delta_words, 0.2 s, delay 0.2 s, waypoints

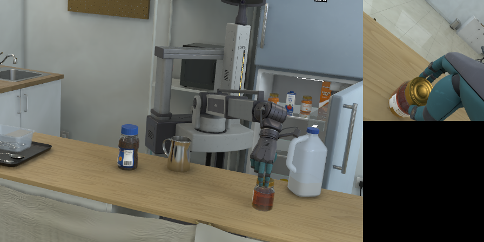R 325 571 1504, 3 100 0, -36 1 -93, 50, tips 15 14 122, 24 79 123, 5 80 123, -8 29 65, -17 31 57. Camera 670, 2 25 97, 100 -8 0

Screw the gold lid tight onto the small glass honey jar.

R down 11 cw 32 close 14t504539487i498476496m501478494r500500499l501499501
